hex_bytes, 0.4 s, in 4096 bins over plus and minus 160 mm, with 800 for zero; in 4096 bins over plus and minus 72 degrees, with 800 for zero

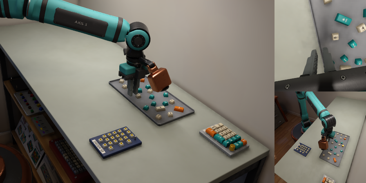R 33 605 1024, 0 100 0, 80 0 60, 15. Camera 658, 4 51 86, 100 -8 0

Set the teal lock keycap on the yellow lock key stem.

5ABA2D86F808806545C49
